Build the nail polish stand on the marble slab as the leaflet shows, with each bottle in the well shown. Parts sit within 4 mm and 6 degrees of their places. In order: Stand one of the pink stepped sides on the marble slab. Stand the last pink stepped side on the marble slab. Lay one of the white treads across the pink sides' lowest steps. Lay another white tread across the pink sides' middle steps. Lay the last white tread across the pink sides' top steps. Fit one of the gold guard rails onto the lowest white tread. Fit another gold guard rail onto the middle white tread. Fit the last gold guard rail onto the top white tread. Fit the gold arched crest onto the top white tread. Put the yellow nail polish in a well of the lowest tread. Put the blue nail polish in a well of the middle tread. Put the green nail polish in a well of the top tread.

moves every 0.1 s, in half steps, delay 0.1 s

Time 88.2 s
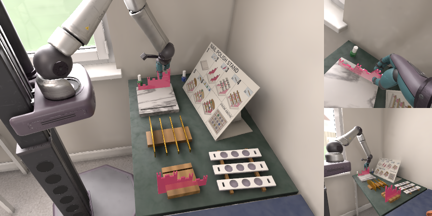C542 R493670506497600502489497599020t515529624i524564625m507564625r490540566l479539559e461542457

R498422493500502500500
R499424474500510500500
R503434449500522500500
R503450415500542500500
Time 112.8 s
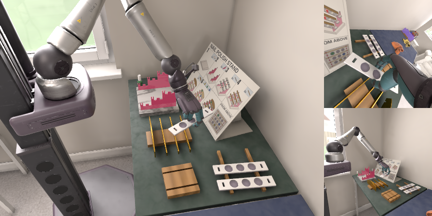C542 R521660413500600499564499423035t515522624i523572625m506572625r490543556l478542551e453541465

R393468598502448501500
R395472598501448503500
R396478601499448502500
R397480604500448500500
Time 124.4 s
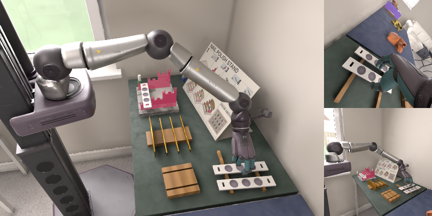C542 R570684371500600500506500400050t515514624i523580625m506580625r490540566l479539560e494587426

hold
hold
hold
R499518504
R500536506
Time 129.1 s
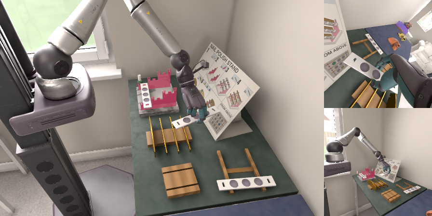C542 R528659414501600500548499412035t515521624i524571626m507571625r490543556l478542551e459546463

R405460605499440502500
R405464605502440501500
R407468605502438501500
R406472607502438501500
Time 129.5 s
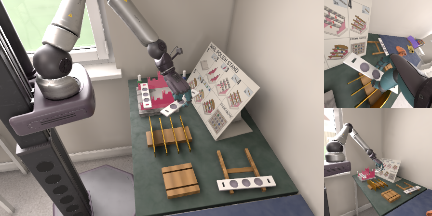C542 R513653431500600499574499433035t515521624i524571626m507571625r490543556l478542551e439536468

R408474608500438500500
R409478611499440502500
R410484613499440502500
R413492616500440500500
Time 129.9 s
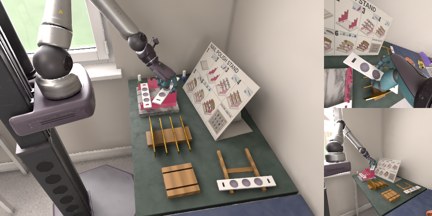C542 R499649449500600499592499461035t515521624i524571626m507571625r490543556l478542551e420530469

R417502618500440500500
R425518619500440500500t502514497
R435538616502440501500
R459564604502450501500
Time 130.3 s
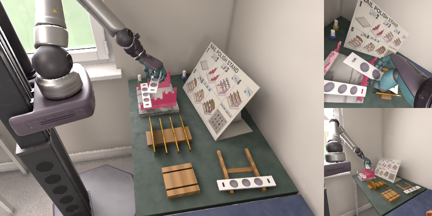C542 R486650468501600499600499493035t516521624i524571626m507571625r490543556l478542551e405529469

R483586588502462501500
R504588560500476500500e511588571
R514576536e518580559
R514550514e515554538
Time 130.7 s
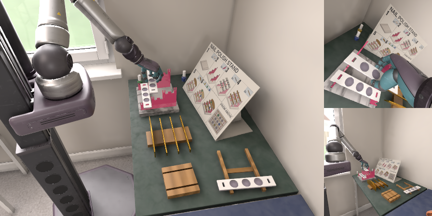C542 R484664482501600499599499514035t516521624i524572626m507571625r490543556l478542551e404542480

R509526504e509530521
R504510500502500501500e505514509
hold
R501500498
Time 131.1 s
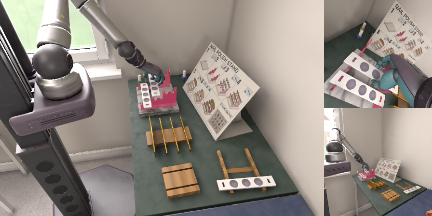C542 R485667483500600499599500515035t516521624i524572626m507571625r490543556l478542551e405546483

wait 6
R500498496
hold
hold
Rt500514497m499493498
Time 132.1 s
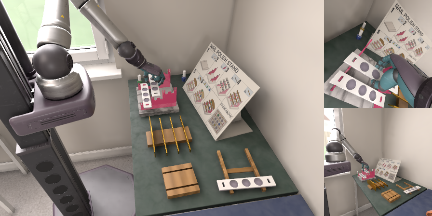C542 R485668483500600499599500515035t516521624i524572626m507571625r490543556l478542551e406546483

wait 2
R506500496
R510500495502498501500
R515502495504496501500
R515502495
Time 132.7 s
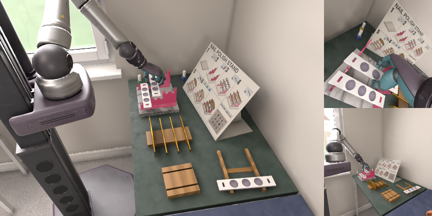C542 R486668483500600500599500515035t516521624i524572626m506571625r490543556l478542551e406546483

R512504496
R505504498
R501508498
R501510498
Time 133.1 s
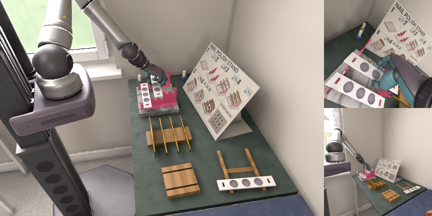C542 R488669482500600501599500516035t516521624i523571626m506571625r490543556l478542551e410547483

R501512498
R499512497
R499512497
R496512499
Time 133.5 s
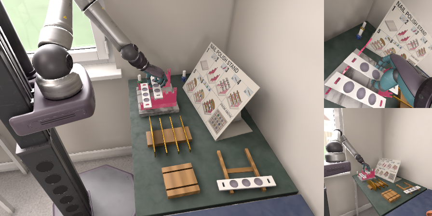C542 R488671482500600501599500516035t516521624i523571626m506571625r490543556l478542551e410549485

R496516499
R496518499
R497518497
R497520497
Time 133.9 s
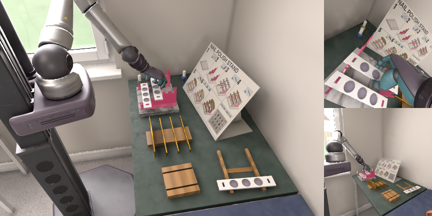C542 R488673483500600501599500516035t516521624i523571626m506571625r490543556l478542551e409551486

hold
hold
R501502498501500498500t500512498i500495499m500496499
R501500496t500510498m500497499
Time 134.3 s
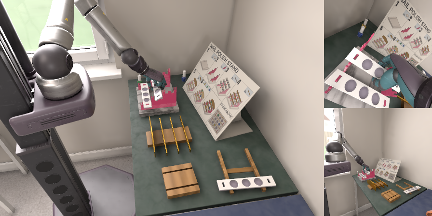C542 R487675483500600501599500516021t516529623i523564624m506564623r490543556l478542551e409554487

Rt500510498m500497500
Rt500511497i500497499m500497500
hold
R501498498500500500500t501512497i500497500m500498500
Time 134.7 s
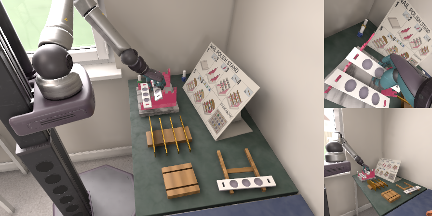C542 R487675482500600501599499517016t516530623i523562624m506561623r490543556l478542551e408555488

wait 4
R501500498t500510497
Rt500505499i500499500
Rt500499500i500501500
Rt500498500i500503500m500503500
Rt500496500i500504500m500505500
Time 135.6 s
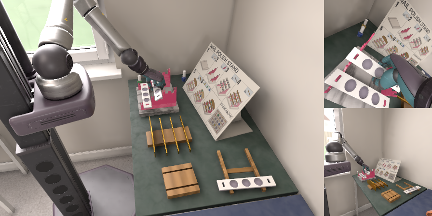C542 R487676482500600500599499517018t516528624i524563625m506559623r490543556l478542551e408555488

Rt500494500i500507500m500510501r500499502l500499501
Rt500493501i500506501m500509502r500498506l501498505
Ri500505501m500507502r500499504l500498504
Rt499498500i500503500m500504501r500497504l501498505
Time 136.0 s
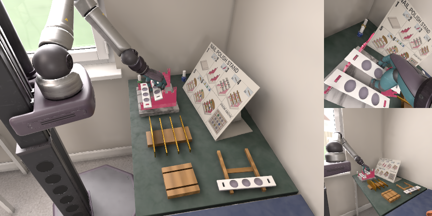C542 R488676482500600501599500517034t516521624i524570625m506570625r490542560l478540554e408555488

Rt499493500i500509500m500510500r500498504l501499504
Rl501500504
R499498497t500495500i500506500r500500502l500500502
Rr500500502l500500501
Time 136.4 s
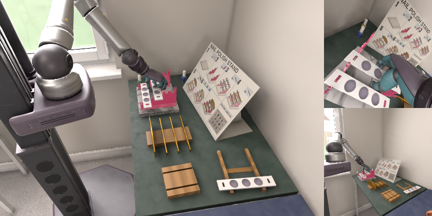C542 R488676482500600501599500517048t515515625i524578625m506578625r490539564l479539558e408555488

hold
Rr500501501
R499494497r500501501
R498488499500502500500
R500484500500504500500
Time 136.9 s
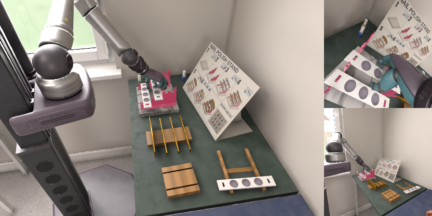C542 R488675482500600501599500516052t515513624i524580625m506580625r490540566l479539559e408554487

R499482502
R500486500500504500500
R498490499
hold
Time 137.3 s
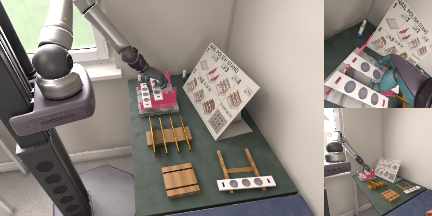C542 R488673483500600501599500514052t515513624i524580625m506580625r490540566l479539559e408551486

R499496497
hold
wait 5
Rt500505500i500495500m500495500
hold
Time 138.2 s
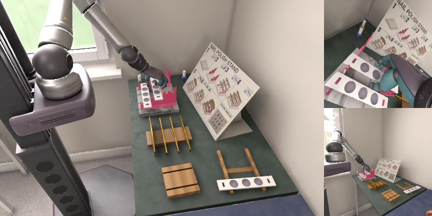C542 R488673483500600501599500514050t515514624i524579625m506579625r490540566l479539559e408551486

Rt500505500i500495500m500496500
Rt500504500i500495500m500496500
Rt500504500i500495500m500496500
Rt500504500i500495500m500496500
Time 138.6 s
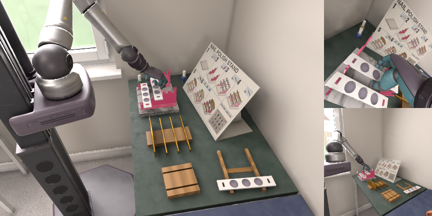C542 R488673483500600501599500514038t515519625i524572625m506573625r490540566l479539559e408551486

Rt500499500i500501500m500496500
Rt500503500i500499500m500499500
Rt500510498i500496499m500498499r500500498l500500499
Rt501516497i499493499m500496499r500500497l501500497
Rt501515497i499493499m500494498r500500497
Rt501515497i499491498m500492498r500500497l501501497
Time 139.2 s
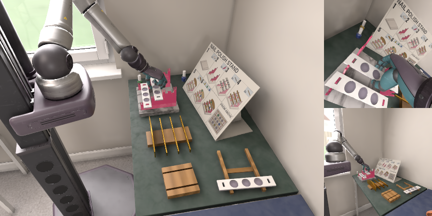C542 R488673483500600501599500514035t515521624i524572626m506572625r490540564l479539557e408551486

Rt501514497r500500497
Rr500500497l500500498
Rt501515497m500493498r500500497l500500498
hold
Rr500501497l500501498
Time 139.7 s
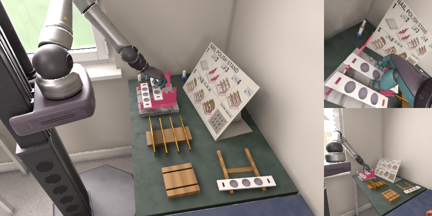C542 R488673483500600501599500514035t515521624i524571625m506571625r491540559l479540553e408551486

hold
R499496497
R499494497r499501499l500501499
R498494499
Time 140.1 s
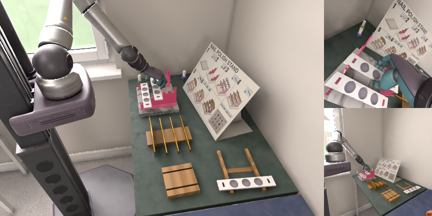C542 R488672483500600501599500514035t515521624i524571625m506571625r491541557l479541552e408551486

R497494501499502502500
R497496503r500501499
hold
hold
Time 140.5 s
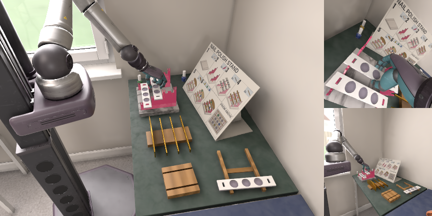C542 R487672483499600500599500513035t515521624i524571625m506572625r490542556l478542551e409550485

hold
hold
hold
hold
hold
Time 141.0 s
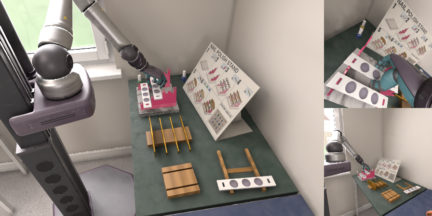C542 R487672483499600500599501513035t515521624i524571625m506571625r490542556l478542551e409550485

hold
R501498498
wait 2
R500500500
R500502500
R500506500
R499506497
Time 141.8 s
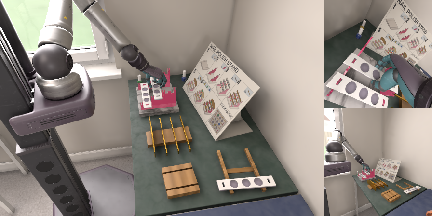C542 R487672484499600500599501513035t515521624i524571625m506571625r490542556l478542551e409550485

R499506497
R499504497
hold
Rt502515497i499492499r500501500
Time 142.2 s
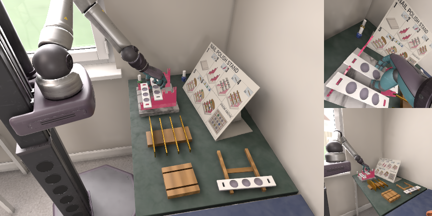C542 R487673484499600500599501513035t515521624i524571625m506571625r490542556l478542551e409551486

hold
hold
hold
hold
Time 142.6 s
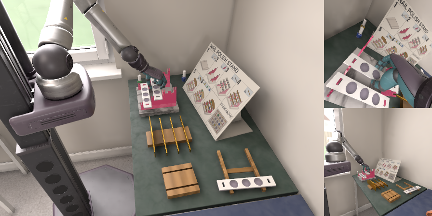C542 R488674484499600500599501513035t516521624i524571626m506571625r490543556l478542551e409551486

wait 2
R500498496505498498500
hold
R500502496505498498500
R499506497
R499510497
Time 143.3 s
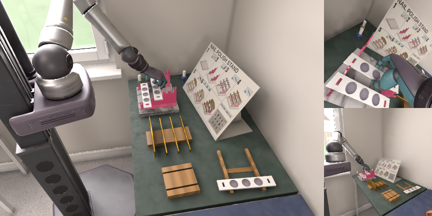C542 R488674484500600502599499514035t516521624i524571626m506571625r490543556l478542551e408553487

R499510497
R499508497
hold
hold
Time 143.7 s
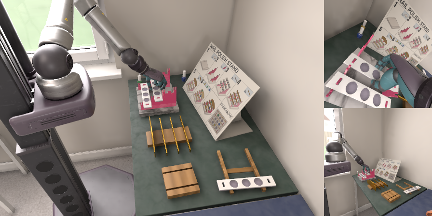C542 R488675484500600503599499514035t516521624i524571626m506571625r490543556l478542551e408555488

hold
Rt501511498i499494499m500495499
Rt500504500i500498500m500498500
Rt500499500i500501500m500501500
Rt500497500i500503500m500503500
Rt500495500i500505500m500505500
Rt500494500i500508500m500507500r500498503l500499501
Rt500496500i500505500m500505500r500499503l500498505
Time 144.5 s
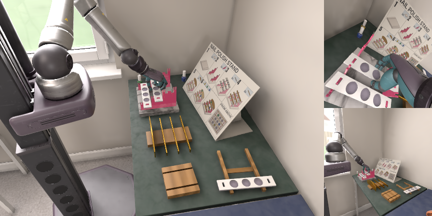C542 R488676484500600503599499514044t515516625i524576626m506576625r490543556l478542551e408555488

Rt500499500m500502500r500498506l500499504
Rr500499505
Rr500500504l500500502
Rr500500502
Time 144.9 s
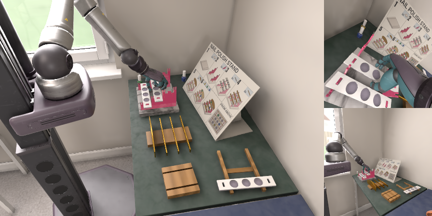C542 R488676484500600503599499514050t515514625i524579626m506579625r490541563l478540556e408555488

Rr500500502l500500502
hold
Rr500500502l501500501
Rl501500501
R499498497
R499490497l500499501
R497478497
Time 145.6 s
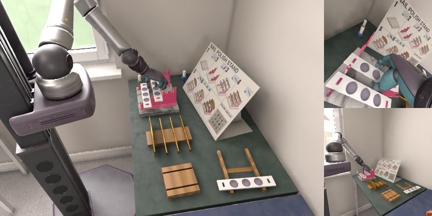C542 R488676484500600503599499514050t515514625i524579626m506579625r490541566l479540559e408555488

R499464497
R498452495
R499438487500504500500
R505426472502510501500
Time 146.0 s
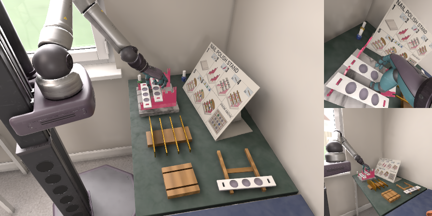C542 R488670483501600503599499514050t515514625i524579626m506579625r490541566l478539559e408547484

R518422443500522500500
R536426413500534500500
R553440392500542500500
R565456379500546500500
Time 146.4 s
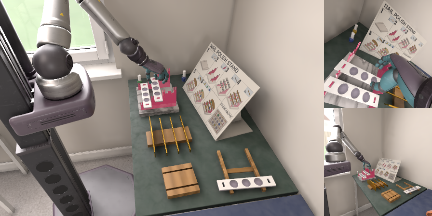C542 R491659475501600503600499502050t515514625i524579626m506579625r490541566l478539559e412536475

R573474374499546502500
R576486373499546502500
R578496374499546502500
R578502374500546500500
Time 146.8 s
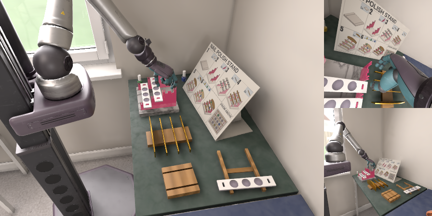C542 R503654456501600503597500477050t515514625i524579626m506579625r490541566l478539559e425532470

R580506372500546500500
R580510372498546499500
R580514372498548499500
R579518374498548499500
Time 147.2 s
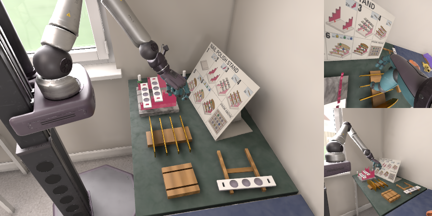C542 R514655439501600503590500456050t515514625i524579626m506579625r490541566l478539559e437534467

R581520377500548500500e608530450
R581524377500546500500
R581526377500546500500
R581528375500546500500
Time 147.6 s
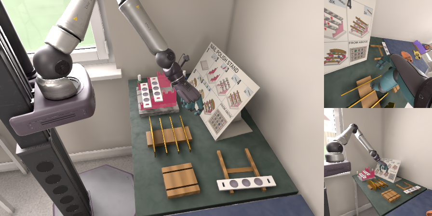C542 R527658419501600502576500435050t515514625i524579626m506579625r490541566l478539559e454538460

R581530377499546502500
R582532380499546502500
R582534380500546500500
R581536381500546500500
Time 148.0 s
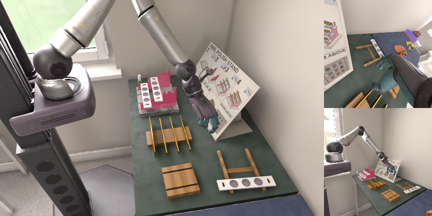C542 R542664398500600501554501416050t515514625i524579626m506579625r490541566l478539559e474548447

R579538381500546500500
R578540383500546500500
R578544383500546500500
R578548384500546500500
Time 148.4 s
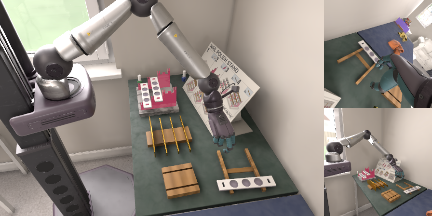C542 R555670380500600501531501405050t515514625i524579626m506579625r490541566l478539559e486561434

R577552386500542500500
R574556394500534500500
R560554414500522500500
R544550438
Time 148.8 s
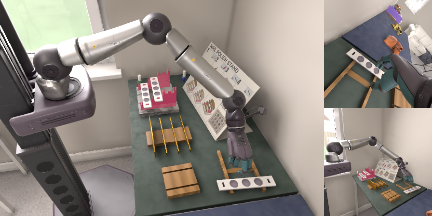C542 R567679362500600501510501400050t515514625i524579626m506579625r490541566l478539559e494581418

R525534465
R512518481
R505506493
hold
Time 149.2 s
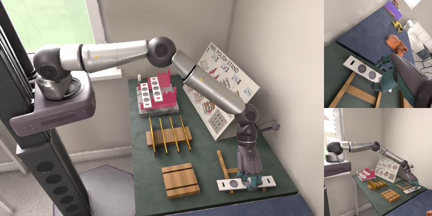C542 R571684356499600501507501400050t515514625i524579626m506579625r490541566l478539559e496588412

hold
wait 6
R497498503
hold
hold
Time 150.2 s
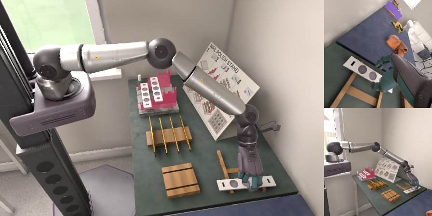C542 R572684356500600501507501400050t515514625i524579626m506579625r490541566l478539559e496588412

hold
hold
R497516501498502499500
R496532500
R496542500
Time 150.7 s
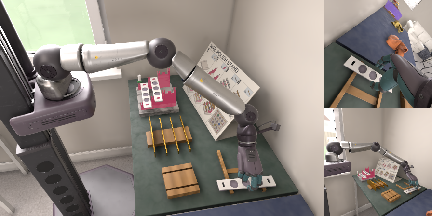C542 R572685356500600501506501400050t515514625i524579626m506579625r490541566l478539559e496590412

R498536499
R498524499
hold
hold
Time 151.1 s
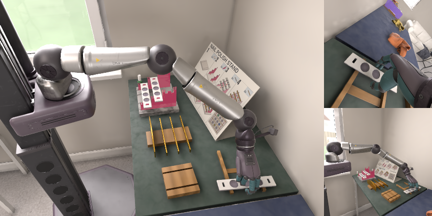C542 R571691356500600500506500400050t515514625i524579626m506579625r490541566l478539559e496594411

Rt500505500i500494500m500495500
hold
Rt500505500i500494500m500495500
Rt500505500i500493500m500495500
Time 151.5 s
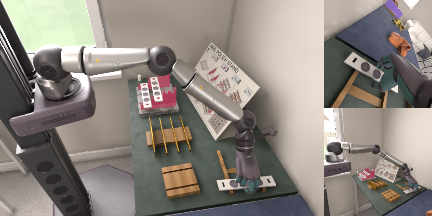C542 R571692356500600500506500400042t515518625i524575626m506575625r490541566l478539559e496595411

Rt500505500i500493500m500495500
Rt500500499i500498500m500495500
Rt500506499i499496499m500498499r500500499
Rt501513497i499494498m500497498r500500497l501500498
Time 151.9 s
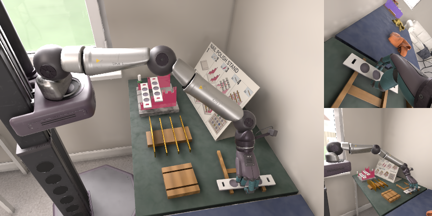C542 R571692356500600500506500400037t515518625i524571626m506571626r490541566l478539559e496595411

Rt501518497i499492498m500495498
Rr500500497l501501497
Ri499491498m500494498r500500497
Rr500500497l500500498
